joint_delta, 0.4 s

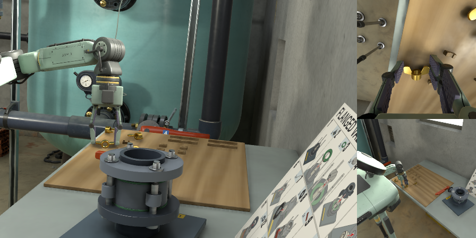R joints -104 90 74 127 -106 -98 48, 513 215 30, 4 -13 -99, 96 29 0, 52. Torso joints 581. Base. Camera 827 -1082 376, -9 98 -20, 99 10 8

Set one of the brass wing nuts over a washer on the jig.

R506508478505482502505490 T501 B500500500
